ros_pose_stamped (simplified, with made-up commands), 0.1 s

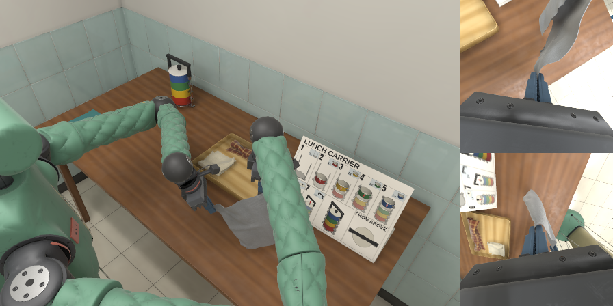R 685 -136 1123, 0 0 -100, -68 -73 0, 2. L 549 -58 1013, 39 -18 -90, -37 -93 3, 2. Base. Camera 277 -745 1931, 33 66 -68, 89 -45 -1
right_pose: {position: {x: 0.6846, y: -0.1357, z: 1.1233}, orientation: {x: -0.930, y: 0.368, z: 0.001, w: 0.000}}
right_gripper: {position: 0.0018}
left_pose: {position: {x: 0.5494, y: -0.0585, z: 1.0132}, orientation: {x: 0.959, y: -0.180, z: 0.213, w: 0.055}}
left_gripper: {position: 0.0018}
base: {forward: 0.0000, left: 0.0000, turn_left: 0.000}

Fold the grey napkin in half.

right_pose: {position: {x: 0.6853, y: -0.1356, z: 1.1235}, orientation: {x: -0.930, y: 0.367, z: 0.001, w: 0.000}}
right_gripper: {position: 0.0039}
left_pose: {position: {x: 0.5493, y: -0.0579, z: 1.0132}, orientation: {x: 0.959, y: -0.180, z: 0.213, w: 0.055}}
left_gripper: {position: 0.0039}
